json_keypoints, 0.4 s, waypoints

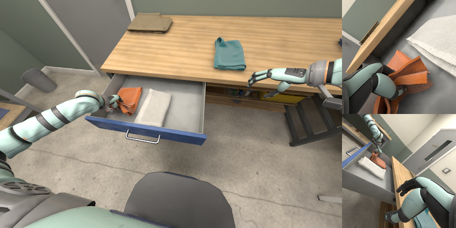R 524 -217 907, 11 22 -97, 44 86 25, 52, tips 13 7 105, 18 71 105, 3 71 105. L 479 385 711, -3 1 -100, -100 0 3, 5, tips 15 -34 103, 18 -51 106, 3 -52 104. Base. Head 12 46. Camera 205 16 1231, 47 14 -87, 19 -98 -5
{"right": {"points": [511.0, -243.7, 1023.2, 508.5, -248.1, 898.0, 539.9, -186.1, 915.8], "thumb": [12.7, 7.1, 104.5], "index": [17.7, 71.4, 105.4], "middle": [3.1, 71.4, 105.1]}, "left": {"points": [482.5, 384.0, 831.1, 466.6, 384.9, 711.5, 491.7, 384.8, 710.8], "thumb": [14.8, -33.8, 103.4], "index": [17.8, -51.1, 105.8], "middle": [3.3, -52.0, 103.7]}, "base": [0.0, 0.0, 0.000], "head": [0.201, 0.800]}

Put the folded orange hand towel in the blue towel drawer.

{"right": {"points": [510.8, -244.4, 1023.1, 508.5, -248.8, 897.9, 540.0, -186.6, 915.8], "thumb": [12.8, 6.8, 104.5], "index": [17.7, 71.6, 105.4], "middle": [3.2, 71.5, 105.1]}, "left": {"points": [477.4, 382.9, 823.0, 463.3, 383.7, 703.5, 483.3, 383.7, 702.8], "thumb": [18.8, -68.3, 81.1], "index": [16.0, -21.9, 90.1], "middle": [3.8, -42.4, 99.7]}, "base": [-0.5, -0.5, 0.000]}
